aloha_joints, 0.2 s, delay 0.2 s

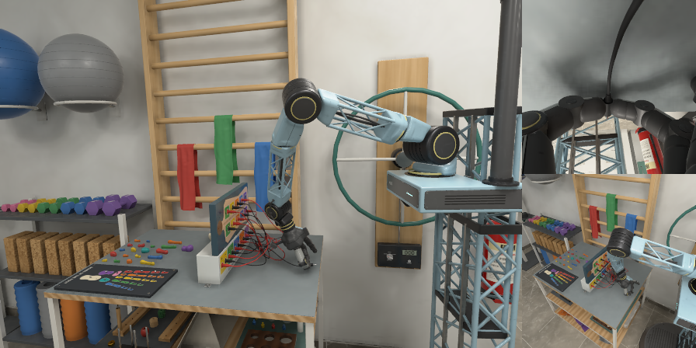R joints -20 67 -32 113 -139 -39 -126, 491 -91 816, -43 -8 -90, -5 -99 11, 4, tips 0 -16 158, 30 103 172, 0 12 160, -30 104 172. Torso joints 664. Camera 542 1211 1394, 10 -98 -15, -99 -10 -4
[-0.349, 1.167, -0.552, 1.973, -2.433, -0.685, -2.196, 0.03, 0.000, -0.016, 0.158, 0.030, 0.103, 0.172, 0.000, 0.012, 0.160, -0.030, 0.104, 0.172, 0.664]

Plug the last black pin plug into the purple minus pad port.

[-0.357, 1.217, -0.572, 1.909, -2.475, -0.785, -2.151, 0.04, 0.000, -0.017, 0.158, 0.030, 0.104, 0.172, 0.000, 0.013, 0.160, -0.030, 0.104, 0.172, 0.664]
